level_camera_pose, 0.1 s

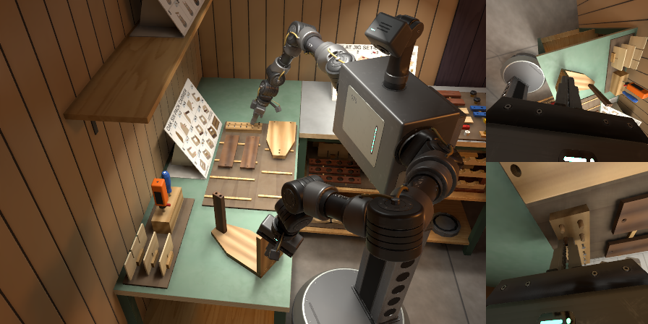R 13 1215 1746, -37 93 5, -13 0 -99, 6. L 45 957 737, -26 95 16, -80 -31 52, 0. Base. Camera 1264, -2 65 76, 100 3 0
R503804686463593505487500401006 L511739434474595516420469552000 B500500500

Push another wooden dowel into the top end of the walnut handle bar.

R503797685463593505489500401000 L511739434474595516420469552005
